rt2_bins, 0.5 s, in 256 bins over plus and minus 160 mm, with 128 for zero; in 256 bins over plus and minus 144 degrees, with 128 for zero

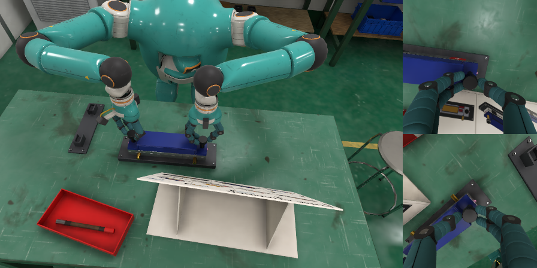R 511 -109 106, 0 -1 -100, -62 -78 0, 24, tips 0 -23 145, 12 18 147, -12 18 146. L 511 110 105, 0 0 -100, -8 100 0, 23, tips 0 22 146, 12 -17 146, -12 -18 147. Base. Camera 971 96 757, -59 1 -81, -6 100 6

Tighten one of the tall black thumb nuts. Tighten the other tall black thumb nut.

0 128 128 128 128 128 113 245 128 135 126 128 125 126 128 125 127 128 128 128 128 128 113 246 128 120 126 128 134 127 128 134 126 128 128 128
